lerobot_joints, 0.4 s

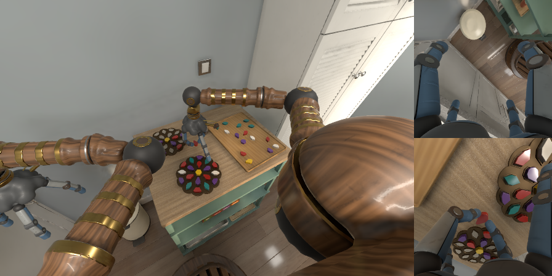R joints 59 82 -96 110 81 -87 -36, 636 -305 63, -1 0 -100, 4 100 0, 22, tips 0 -20 179, 143 0 160, 0 21 179, -140 0 163. L joints -45 79 87 116 -81 -97 20, 604 328 119, 0 0 -100, 0 -100 0, 195, tips 0 110 179, 110 0 179, 0 -110 179, -110 0 179. Torso joints 344. Base. Head -32 46. Camera 106 -46 709, 59 -37 -72, -53 -85 0
{"right_j1.pos": 59.0, "right_j2.pos": 82.5, "right_j3.pos": -96.1, "right_j4.pos": 109.7, "right_j5.pos": 80.9, "right_j6.pos": -87.0, "right_j7.pos": -36.5, "right_grip.pos": 11, "right_thumb_x.pos": 0.0, "right_thumb_y.pos": -20.3, "right_thumb_z.pos": 179.2, "right_index_x.pos": 142.9, "right_index_y.pos": 0.0, "right_index_z.pos": 160.5, "right_middle_x.pos": -0.4, "right_middle_y.pos": 20.9, "right_middle_z.pos": 178.8, "right_ring_x.pos": -139.8, "right_ring_y.pos": 0.0, "right_ring_z.pos": 162.6, "left_j1.pos": -45.1, "left_j2.pos": 79.2, "left_j3.pos": 87.3, "left_j4.pos": 115.8, "left_j5.pos": -81.2, "left_j6.pos": -97.0, "left_j7.pos": 20.1, "left_grip.pos": 100, "left_thumb_x.pos": 0.0, "left_thumb_y.pos": 109.7, "left_thumb_z.pos": 178.9, "left_index_x.pos": 109.8, "left_index_y.pos": 0.0, "left_index_z.pos": 178.8, "left_middle_x.pos": 0.0, "left_middle_y.pos": -109.8, "left_middle_z.pos": 178.8, "left_ring_x.pos": -109.8, "left_ring_y.pos": 0.0, "left_ring_z.pos": 178.8, "t1.pos": 343.6, "forward.pos": 0.0, "left.pos": 0.0, "turn_left.pos": 0.0, "pan.pos": -31.9, "tilt.pos": 46.0}

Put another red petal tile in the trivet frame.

{"right_j1.pos": 48.3, "right_j2.pos": 81.3, "right_j3.pos": -94.0, "right_j4.pos": 101.4, "right_j5.pos": 80.8, "right_j6.pos": -87.6, "right_j7.pos": -17.7, "right_grip.pos": 3, "right_thumb_x.pos": 0.0, "right_thumb_y.pos": -18.4, "right_thumb_z.pos": 178.3, "right_index_x.pos": 142.8, "right_index_y.pos": 0.0, "right_index_z.pos": 160.6, "right_middle_x.pos": -0.4, "right_middle_y.pos": 18.4, "right_middle_z.pos": 177.5, "right_ring_x.pos": -139.9, "right_ring_y.pos": 0.0, "right_ring_z.pos": 162.5, "left_j1.pos": -45.2, "left_j2.pos": 79.2, "left_j3.pos": 87.3, "left_j4.pos": 115.9, "left_j5.pos": -81.2, "left_j6.pos": -97.0, "left_j7.pos": 20.1, "left_grip.pos": 100, "left_thumb_x.pos": 0.0, "left_thumb_y.pos": 109.7, "left_thumb_z.pos": 178.9, "left_index_x.pos": 109.8, "left_index_y.pos": 0.0, "left_index_z.pos": 178.8, "left_middle_x.pos": 0.0, "left_middle_y.pos": -109.8, "left_middle_z.pos": 178.8, "left_ring_x.pos": -109.8, "left_ring_y.pos": 0.0, "left_ring_z.pos": 178.8, "t1.pos": 344.1, "forward.pos": 0.0, "left.pos": 0.0, "turn_left.pos": 0.0, "pan.pos": -32.0, "tilt.pos": 46.0}
